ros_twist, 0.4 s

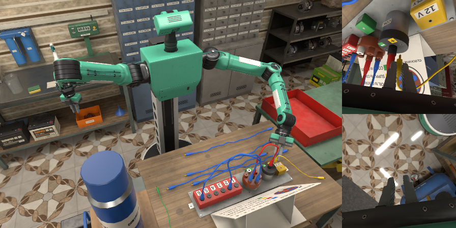R -38 -617 240, 1 0 -100, 50 87 0, 17. L 691 338 152, 50 -51 -70, 71 70 0, 10. Base. Camera 1209 -430 1128, -72 26 -65, 36 93 -3

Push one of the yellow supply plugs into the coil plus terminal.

right_twist: {linear: {x: 0.000, y: 0.000, z: 0.000}, angular: {x: 0.00, y: 0.00, z: 0.00}}
right_gripper: {position: 0.017}
left_twist: {linear: {x: 0.002, y: -0.002, z: -0.013}, angular: {x: 0.00, y: 0.00, z: 0.00}}
left_gripper: {position: 0.000}
cmd_vel: {linear: {x: 0.000, y: 0.000}, angular: {z: 0.000}}
